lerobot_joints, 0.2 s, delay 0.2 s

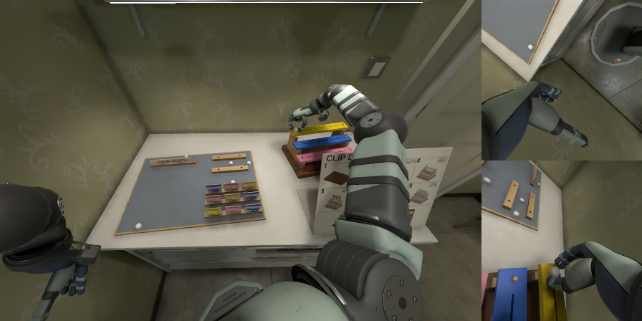R joints 123 51 19 42 16 -61 -88, 567 -533 161, -2 -1 -100, 85 53 -2, 25, tips 13 20 105, 20 58 106, 6 58 105, -8 34 55. L joints 162 23 41 133 70 -51 -32, 265 248 226, -71 44 -55, -62 0 79, 81, tips 13 10 103, 18 -89 104, 3 -90 105, -11 -90 102. Torso joints 713. Base. Head -26 47. Camera 126 -36 606, 61 -29 -73, -43 -90 0
{"right_j1.pos": 123.0, "right_j2.pos": 50.5, "right_j3.pos": 18.7, "right_j4.pos": 42.4, "right_j5.pos": 16.0, "right_j6.pos": -61.5, "right_j7.pos": -87.7, "right_grip.pos": 31, "right_thumb_x.pos": 13.1, "right_thumb_y.pos": 20.4, "right_thumb_z.pos": 104.8, "right_index_x.pos": 19.8, "right_index_y.pos": 58.4, "right_index_z.pos": 105.6, "right_middle_x.pos": 5.7, "right_middle_y.pos": 57.8, "right_middle_z.pos": 105.4, "right_ring_x.pos": -8.4, "right_ring_y.pos": 33.5, "right_ring_z.pos": 55.1, "left_j1.pos": 162.1, "left_j2.pos": 23.3, "left_j3.pos": 40.7, "left_j4.pos": 133.3, "left_j5.pos": 70.2, "left_j6.pos": -51.0, "left_j7.pos": -31.7, "left_grip.pos": 100, "left_thumb_x.pos": 12.6, "left_thumb_y.pos": 10.3, "left_thumb_z.pos": 103.3, "left_index_x.pos": 17.7, "left_index_y.pos": -89.0, "left_index_z.pos": 104.3, "left_middle_x.pos": 3.4, "left_middle_y.pos": -89.5, "left_middle_z.pos": 105.3, "left_ring_x.pos": -10.6, "left_ring_y.pos": -90.1, "left_ring_z.pos": 102.1, "t1.pos": 713.1, "forward.pos": 0.0, "left.pos": 0.0, "turn_left.pos": 0.0, "pan.pos": -25.7, "tilt.pos": 47.1}

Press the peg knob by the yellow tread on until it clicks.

{"right_j1.pos": 123.1, "right_j2.pos": 49.0, "right_j3.pos": 19.2, "right_j4.pos": 40.2, "right_j5.pos": 15.9, "right_j6.pos": -63.2, "right_j7.pos": -86.3, "right_grip.pos": 31, "right_thumb_x.pos": 13.0, "right_thumb_y.pos": 19.9, "right_thumb_z.pos": 104.8, "right_index_x.pos": 19.8, "right_index_y.pos": 58.4, "right_index_z.pos": 105.6, "right_middle_x.pos": 5.7, "right_middle_y.pos": 57.9, "right_middle_z.pos": 105.4, "right_ring_x.pos": -8.4, "right_ring_y.pos": 33.5, "right_ring_z.pos": 55.3, "left_j1.pos": 162.1, "left_j2.pos": 23.3, "left_j3.pos": 40.6, "left_j4.pos": 133.2, "left_j5.pos": 70.2, "left_j6.pos": -51.0, "left_j7.pos": -31.7, "left_grip.pos": 100, "left_thumb_x.pos": 12.6, "left_thumb_y.pos": 10.3, "left_thumb_z.pos": 103.3, "left_index_x.pos": 17.7, "left_index_y.pos": -89.0, "left_index_z.pos": 104.3, "left_middle_x.pos": 3.4, "left_middle_y.pos": -89.5, "left_middle_z.pos": 105.3, "left_ring_x.pos": -10.6, "left_ring_y.pos": -90.1, "left_ring_z.pos": 102.1, "t1.pos": 713.1, "forward.pos": 0.0, "left.pos": 0.0, "turn_left.pos": 0.0, "pan.pos": -25.7, "tilt.pos": 47.0}
